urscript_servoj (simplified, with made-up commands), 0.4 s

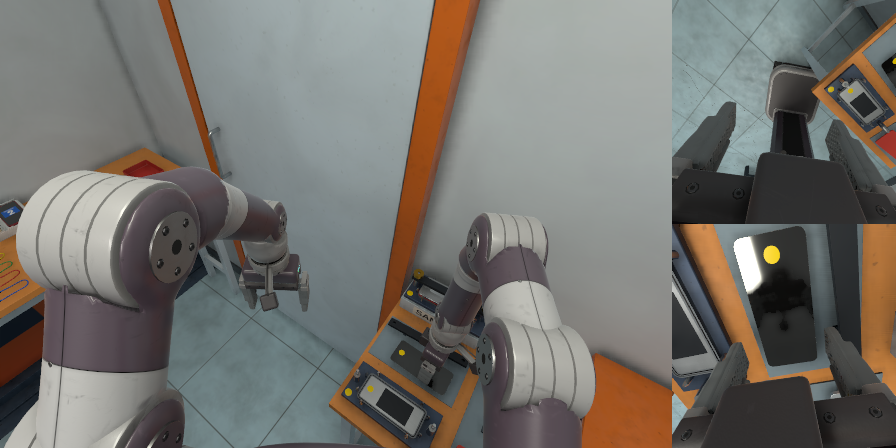R joints 6 54 18 106 -1 3 -59, 396 -222 61, 0 0 -100, 82 -58 0, 80. L joints -9 7 21 109 0 43 9, 390 137 326, 0 0 -100, 0 -100 0, 94. Torso joints 874. Base. Camera 25 3 900, 72 4 -69, 5 -100 0
right: servoj([0.0966, 0.9381, 0.3129, 1.8432, -0.0240, 0.0507, -1.0302])
right: rq_move(39)
left: servoj([-0.1547, 0.1185, 0.3669, 1.9104, 0.0000, 0.7463, 0.1546])
left: rq_move(0)
set_torso([0.874])
set_base([0.000, 0.000, 0.0000])

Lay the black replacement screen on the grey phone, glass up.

right: servoj([0.0498, 1.0566, 0.3069, 1.7254, -0.0159, 0.0547, -0.9923])
left: servoj([-0.1554, 0.1174, 0.3670, 1.9116, -0.0001, 0.7460, 0.1554])
set_base([0.000, 0.000, 0.0001])
